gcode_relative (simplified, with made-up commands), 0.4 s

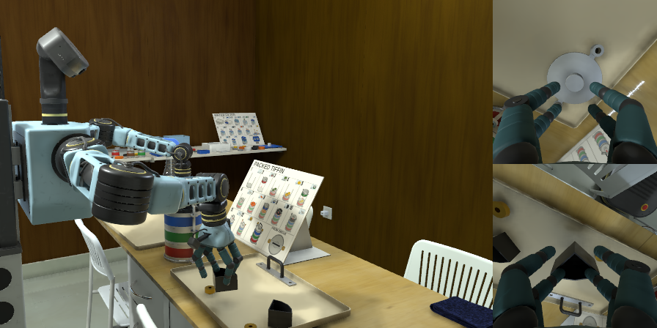R 349 -340 89, 13 5 -99, -39 92 0, 52, tips 19 -34 131, 19 34 131, -19 23 131, -19 -23 131. L 530 256 85, 0 0 -100, 84 54 0, 40, tips 19 28 131, 19 -28 131, -19 -28 131, -19 28 131. Base. Camera -167 -1255 524, 54 83 -16, 84 -54 1

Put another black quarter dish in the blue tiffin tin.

T1 G91 G1 X10.4 Y55.2 Z33.3 A-0.4 B0.9 C31.6 S52.0
T2 G91 G1 X0.3 Y0.2 Z-0.2 A0.0 B0.0 C0.0 S40.1
